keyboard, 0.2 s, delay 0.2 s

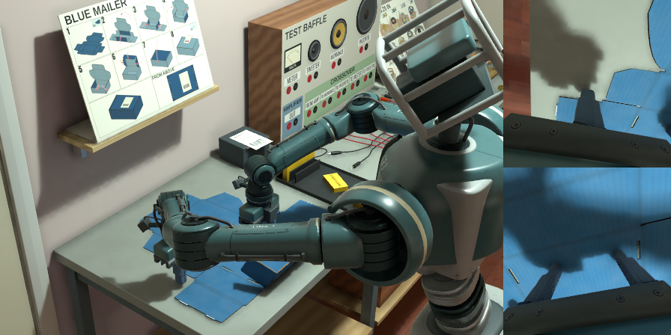R 13 1044 1446, 0 100 0, 61 0 79, 90. L -174 1035 1282, 2 100 2, 61 -3 79, 0. Base. Camera 1858, 0 50 87, 100 1 0

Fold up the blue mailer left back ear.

R> x1
